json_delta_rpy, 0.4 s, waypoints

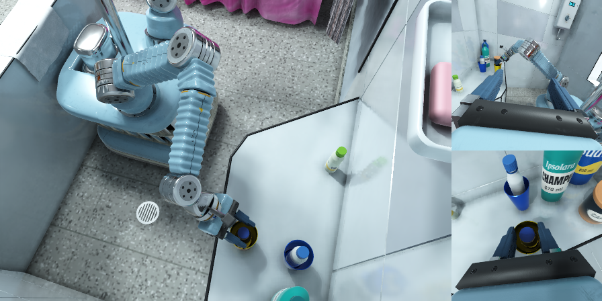R 558 -525 125, 69 -10 -72, -15 -99 0, 45. L 404 109 367, -17 -98 -7, -99 17 0, 94. Camera 585 -676 955, -15 39 -91, 96 29 -3

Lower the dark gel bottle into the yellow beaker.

{"right": {"position": {"x": -31.0, "y": 5.0, "z": 37.7}}, "left": {"position": {"x": -0.1, "y": 0.2, "z": 0.0}, "rotation": {"roll": 0.0, "pitch": -0.1, "yaw": 0.0}}}
